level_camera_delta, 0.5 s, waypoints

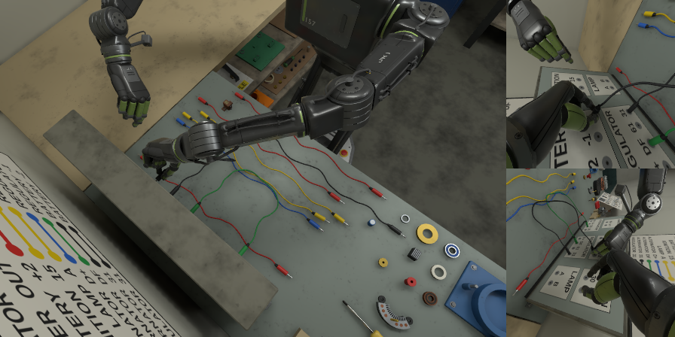R -349 674 414, -41 76 -50, 77 0 -64, 10, tips 15 29 124, 15 64 125, 6 44 74, -10 40 67, -21 39 59. L -265 712 276, -40 81 -43, 74 0 -68, 0, tips 16 -37 124, 18 -58 127, 7 -45 63, -10 -43 56, -22 -41 51. Base. Camera 922, -4 93 37, 100 5 0

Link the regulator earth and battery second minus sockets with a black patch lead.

R500500500500500500499t500500500i500500500m500500499r500501499l499500499 L512502512500503500507t500505500i500495500m500500500r501500501l500500501 B500500500
